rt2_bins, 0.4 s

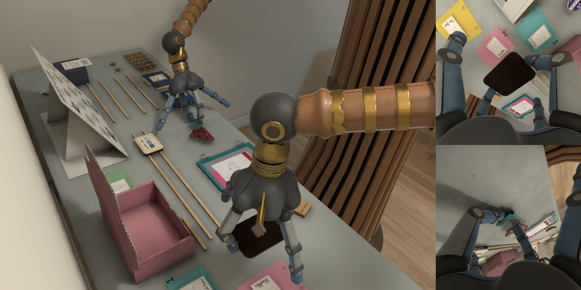R 494 -282 29, -2 53 -85, -3 85 53, 32, tips 0 -25 178, 146 0 157, 0 26 179, -143 0 160. L 674 321 169, 0 0 -100, 100 3 0, 100, tips 0 59 179, 116 0 177, 0 -60 179, -116 0 177. Base. Camera 988 649 744, -42 -66 -62, -86 52 3

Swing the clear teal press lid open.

0 128 124 129 128 128 128 211 128 127 128 128 128 128 128 128 128 128 128 128 128 128 128 128 128 128 144 128 128 128 128 128 128 128 128 128 128 128 128 128 128 128
